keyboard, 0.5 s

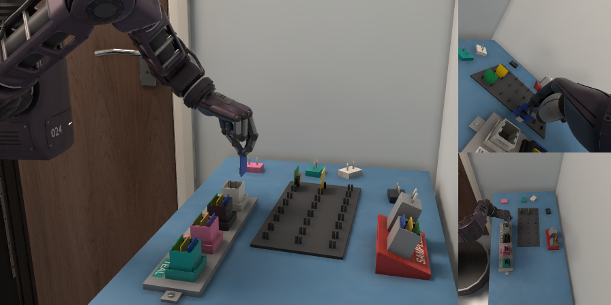R 20 279 921, 19 98 -5, 94 -20 -27, 0, tips 13 37 103, 19 45 105, 5 44 104, -8 35 48, -18 34 43. Base. Camera 400, 0 29 96, 100 2 0

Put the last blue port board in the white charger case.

> a3 f10 s1 ring 0 1 -1 little 0 1 -1
